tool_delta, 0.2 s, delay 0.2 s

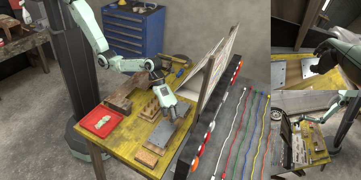R 163 712 684, 11 99 -2, 34 -6 -94, 44, tips 20 25 149, 31 89 150, 8 89 149, -14 48 79. Base. Camera 1628, -1 63 78, 100 1 0

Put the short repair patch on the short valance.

R559457508505497467492t500504500i500495500m500495500r500500501 B500500500
